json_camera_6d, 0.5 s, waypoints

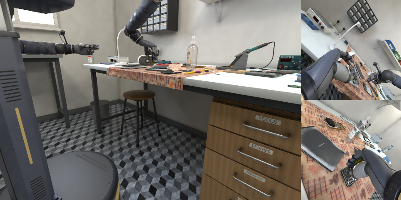R 12 -255 972, 17 95 27, 99 -15 -8, 4, tips 15 37 125, 24 57 126, 6 55 124, -10 42 60, -21 41 54. L -383 -367 1048, 97 7 -23, -24 28 -93, 35, tips 15 -22 124, 24 -72 125, 6 -72 125, -10 -40 66, -22 -39 59. Base. Camera 856, 0 -96 -29
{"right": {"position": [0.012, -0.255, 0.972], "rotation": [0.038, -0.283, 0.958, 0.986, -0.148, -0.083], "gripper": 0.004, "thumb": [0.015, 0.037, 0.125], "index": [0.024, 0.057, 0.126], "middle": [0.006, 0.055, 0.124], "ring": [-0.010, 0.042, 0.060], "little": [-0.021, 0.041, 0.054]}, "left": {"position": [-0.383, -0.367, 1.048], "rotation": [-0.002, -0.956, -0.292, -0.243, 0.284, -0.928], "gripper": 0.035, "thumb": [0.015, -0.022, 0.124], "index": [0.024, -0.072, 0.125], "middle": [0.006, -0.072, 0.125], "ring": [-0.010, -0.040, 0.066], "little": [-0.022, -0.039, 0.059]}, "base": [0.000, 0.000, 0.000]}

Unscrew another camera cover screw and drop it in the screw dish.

{"right": {"position": [0.012, -0.252, 0.973], "rotation": [0.038, -0.281, 0.959, 0.986, -0.146, -0.082], "gripper": 0.000, "thumb": [0.016, 0.042, 0.122], "index": [0.023, 0.052, 0.124], "middle": [0.006, 0.053, 0.123], "ring": [-0.010, 0.043, 0.057], "little": [-0.021, 0.042, 0.052]}, "left": {"position": [-0.382, -0.367, 1.049], "rotation": [-0.001, -0.956, -0.292, -0.243, 0.283, -0.928], "gripper": 0.035, "thumb": [0.016, -0.022, 0.124], "index": [0.024, -0.071, 0.125], "middle": [0.006, -0.072, 0.125], "ring": [-0.010, -0.040, 0.066], "little": [-0.021, -0.039, 0.059]}, "base": [0.000, 0.000, 0.001]}
